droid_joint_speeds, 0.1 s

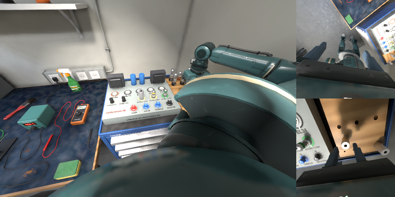R joints 88 126 -87 122 92 -90 35, 182 -532 104, 0 0 -100, -63 -78 0, 43. L joints 162 21 -125 74 -28 110 -137, 360 142 490, 0 0 -100, 0 -100 0, 110. Torso joints 486. Base. Head -49 44. Camera 82 -62 458, 46 -54 -70, -76 -65 0

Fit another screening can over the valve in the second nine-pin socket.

[0.17, -0.02, -0.35, 0.01, -0.20, 0.12, 0.02, 0.61, 0.00, -0.01, 0.00, -0.02, 0.00, 0.01, 0.00, 0.00, -0.004, 0.000, 0.000, 0.00, 0.00, 0.00]
